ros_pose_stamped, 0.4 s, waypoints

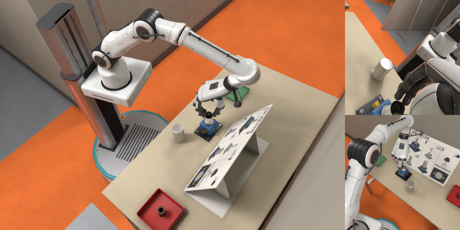R 607 -87 138, 0 1 -100, -99 -12 0, 26, tips 20 43 176, 34 90 178, 9 90 177, -15 60 81, -32 59 73. Base. Camera 809 -790 1103, -29 53 -80, 92 38 -9
pose: {position: {x: 0.6070, y: -0.0871, z: 0.1377}, orientation: {x: -0.750, y: 0.662, z: 0.004, w: 0.006}}
gripper: {position: 0.0261}
thumb: {thumb_x: 0.0202, thumb_y: 0.0427, thumb_z: 0.1763}
index: {index_x: 0.0336, index_y: 0.0898, index_z: 0.1776}
middle: {middle_x: 0.0088, middle_y: 0.0904, middle_z: 0.1773}
ring: {ring_x: -0.0146, ring_y: 0.0604, ring_z: 0.0809}
little: {little_x: -0.0316, little_y: 0.0591, little_z: 0.0735}
base: {forward: 0.0000, left: 0.0000, turn_left: 0.000}

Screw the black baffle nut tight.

pose: {position: {x: 0.6061, y: -0.0860, z: 0.1379}, orientation: {x: -0.962, y: 0.271, z: 0.006, w: -0.003}}
gripper: {position: 0.0281}
thumb: {thumb_x: 0.0213, thumb_y: 0.0413, thumb_z: 0.1763}
index: {index_x: 0.0336, index_y: 0.0902, index_z: 0.1776}
middle: {middle_x: 0.0088, middle_y: 0.0908, middle_z: 0.1774}
ring: {ring_x: -0.0138, ring_y: 0.0578, ring_z: 0.0899}
little: {little_x: -0.0309, little_y: 0.0570, little_z: 0.0796}
